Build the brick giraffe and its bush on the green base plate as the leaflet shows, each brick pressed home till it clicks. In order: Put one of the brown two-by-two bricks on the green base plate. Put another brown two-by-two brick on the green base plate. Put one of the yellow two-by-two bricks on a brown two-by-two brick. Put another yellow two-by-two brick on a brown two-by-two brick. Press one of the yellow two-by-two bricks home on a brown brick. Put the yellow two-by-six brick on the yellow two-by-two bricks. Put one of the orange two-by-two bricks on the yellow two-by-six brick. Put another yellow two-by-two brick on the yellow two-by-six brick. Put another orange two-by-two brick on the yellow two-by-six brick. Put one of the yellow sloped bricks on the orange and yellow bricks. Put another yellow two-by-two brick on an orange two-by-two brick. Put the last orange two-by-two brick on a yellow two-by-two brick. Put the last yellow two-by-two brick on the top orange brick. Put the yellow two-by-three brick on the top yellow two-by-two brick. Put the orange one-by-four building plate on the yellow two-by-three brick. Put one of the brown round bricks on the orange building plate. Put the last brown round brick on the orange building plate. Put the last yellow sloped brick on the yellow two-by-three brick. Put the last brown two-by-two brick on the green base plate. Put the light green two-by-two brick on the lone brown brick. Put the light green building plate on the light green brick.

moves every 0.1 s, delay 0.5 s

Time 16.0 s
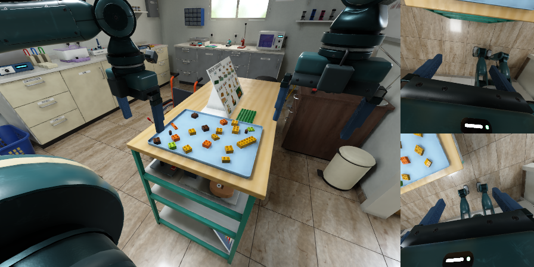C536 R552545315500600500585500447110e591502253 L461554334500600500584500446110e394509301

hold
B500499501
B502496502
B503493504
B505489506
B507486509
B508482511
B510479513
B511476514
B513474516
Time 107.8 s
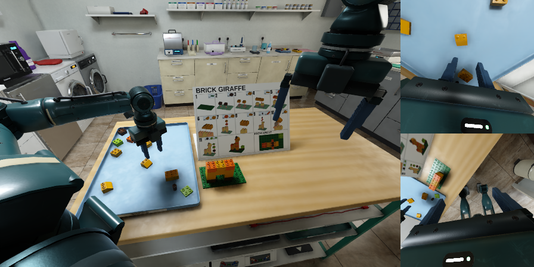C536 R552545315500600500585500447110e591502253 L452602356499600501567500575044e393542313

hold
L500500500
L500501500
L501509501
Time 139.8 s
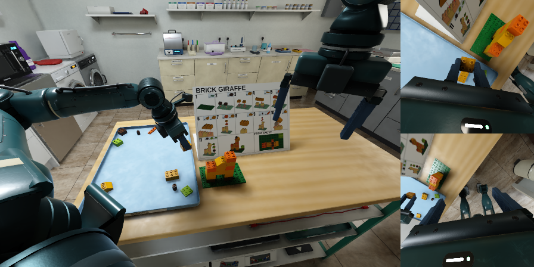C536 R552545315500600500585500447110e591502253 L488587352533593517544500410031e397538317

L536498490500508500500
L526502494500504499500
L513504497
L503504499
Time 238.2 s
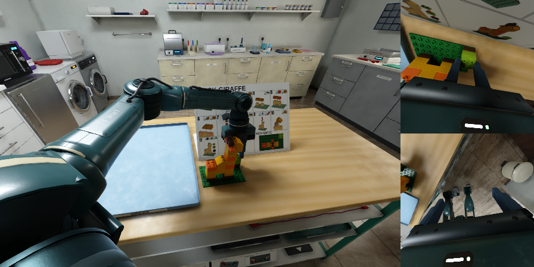C536 R593545283500600501585500447110e619510216 L532608358504598480599499517031e463541340

L500501500500500500512
hold
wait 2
L500497501
L499484506
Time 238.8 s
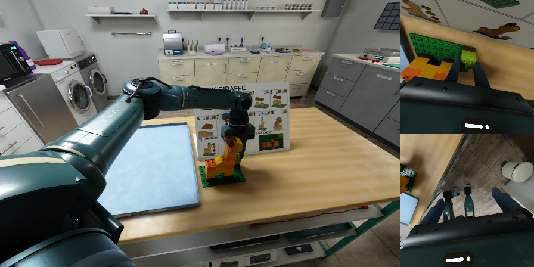C536 R593545283500600501585500447110e618510215 L532608358504598479599499517031e462541340

L498469513500500500517
L496461524
L494460532
L494461535
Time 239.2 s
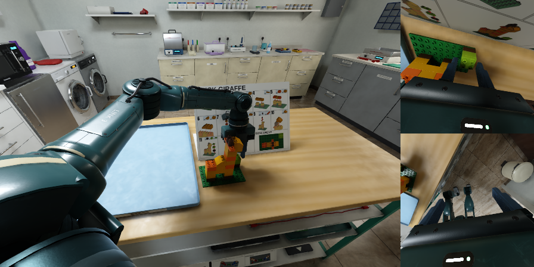C536 R593545283500600501585500447110e618510215 L532608358504598480599499517043e462541340

L494464535500499501500
L495471528
L496478519
L498488510
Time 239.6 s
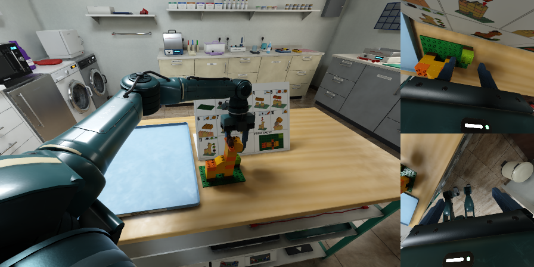C536 R593545283500600501585500447110e618510215 L531597364504598479599499517057e463537340

hold
hold
hold
hold
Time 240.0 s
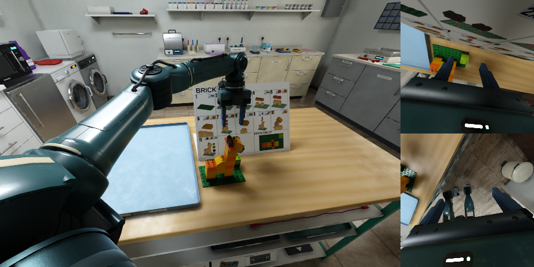C536 R593545283500600501585500447110e618510215 L528581377504598479598499518060e472532337

hold
hold
hold
hold
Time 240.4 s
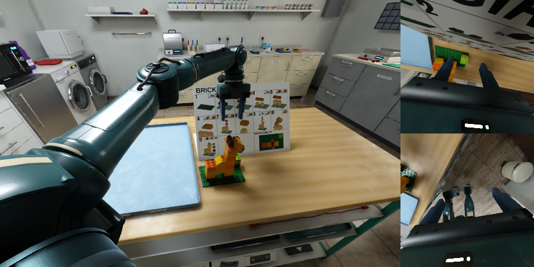C536 R593545283500600501585500447110e618510215 L528578380504598479598499517060e475531336

hold
hold
hold
hold
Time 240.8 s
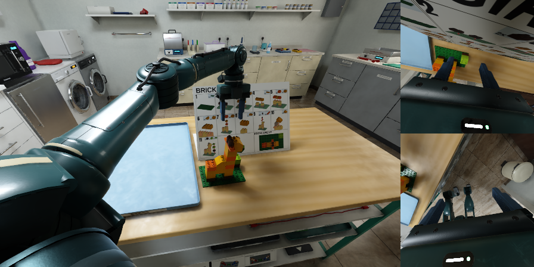C536 R593545283500600501585500447110e618510215 L528578380504598479598500518060e475531336

hold
hold
hold
hold
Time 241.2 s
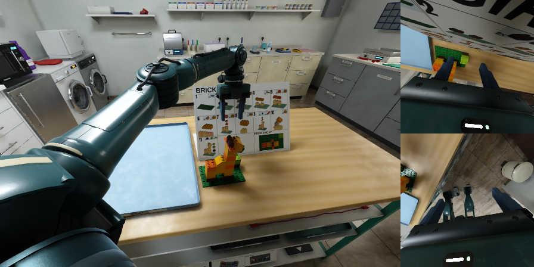C536 R593545283500600501585500447110e618510215 L528578380504598479598500518060e475531336

done
